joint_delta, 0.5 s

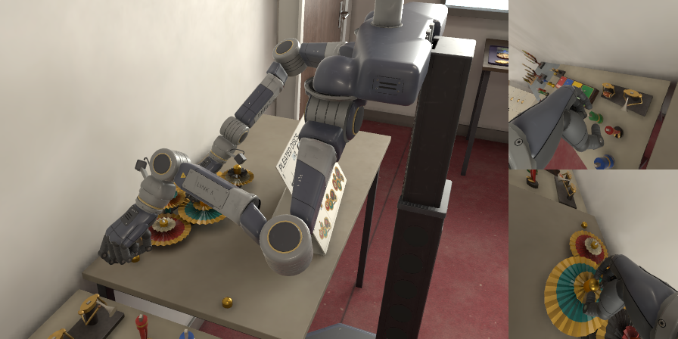R joints 16 75 -121 75 56 -23 37, 507 29 863, 0 0 -100, 65 76 0, 15, tips 17 26 106, 17 68 108, 7 43 74, -10 40 66, -22 39 59. L joints 85 59 -84 101 26 -86 66, 443 481 1003, -1 0 -100, -54 -84 0, 19, tips 16 -23 107, 17 -71 108, 6 -43 74, -10 -40 66, -21 -39 59. Torso joints 682. Base. Camera -148 1166 1735, 34 -79 -50, -92 -40 0

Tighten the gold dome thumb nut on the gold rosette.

R512466545515407430590485t500510496i501487495m500500498r500500498l500500498 L500500500501500500500500t500500500i500499500m500499499r500500500l501500499 B500500500
